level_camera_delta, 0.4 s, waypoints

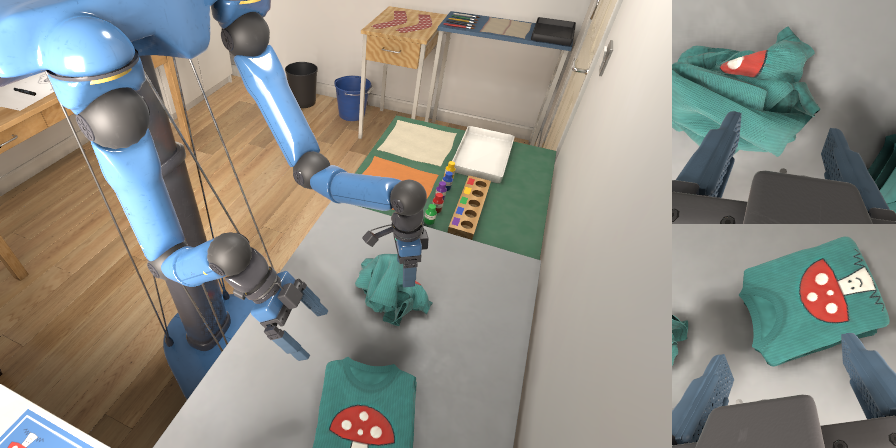R -46 731 479, 61 77 -20, -31 0 -95, 94. L 175 805 703, 9 100 -2, 5 -2 -100, 71. Base. Camera 958, 0 68 73, 100 -1 0

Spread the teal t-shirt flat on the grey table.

R500500500 L504516491499460504490 B500500500
